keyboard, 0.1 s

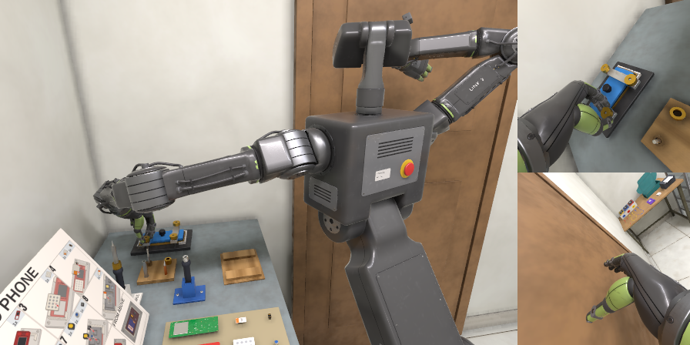R 516 -8 1127, 9 14 99, 97 20 -12, 96, tips 15 -12 123, 21 106 124, 4 106 125, -13 107 122, -28 104 102. L -391 518 901, -1 100 1, -26 0 -97, 17, tips 17 -31 124, 23 -63 125, 6 -63 125, -10 -41 59, -21 -40 54. Base. Camera 578, -1 32 95, 100 2 0

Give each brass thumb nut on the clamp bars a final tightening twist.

L> e9 x16 thumb 1 -2 -1 index 0 2 -1 middle 0 1 0 little -1 0 -1
